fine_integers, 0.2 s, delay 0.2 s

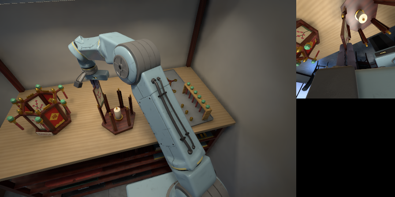R 603 280 282, 0 0 -100, -34 -94 0, 4. Base. Camera 18 164 747, 67 -18 -72, -25 -97 0
60306,27971,28202,30926,-5417,71,353,0,0,0

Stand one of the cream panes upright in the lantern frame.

60349,27988,19016,30930,-5420,85,0,-4,-4,0
